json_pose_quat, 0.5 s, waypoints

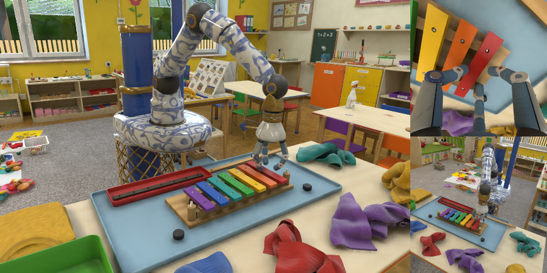R 560 37 71, -1 -1 -100, 16 99 -1, 40, tips 0 -30 147, 22 15 146, -22 15 146. Base. Camera 1041 -670 466, -70 63 -34, 67 74 1
{"arm": {"position": [0.560, 0.037, 0.071], "rotation": [0.002, -0.082, -0.997, 0.003], "gripper": 0.040, "thumb": [0.000, -0.030, 0.147], "index": [0.022, 0.015, 0.146], "middle": [-0.022, 0.015, 0.146]}, "base": [0.000, 0.000, 0.000]}

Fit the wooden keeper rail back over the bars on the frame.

{"arm": {"position": [0.518, 0.065, 0.099], "rotation": [0.006, -0.272, -0.962, 0.002], "gripper": 0.042, "thumb": [0.000, -0.029, 0.147], "index": [0.024, 0.015, 0.146], "middle": [-0.025, 0.014, 0.147]}}
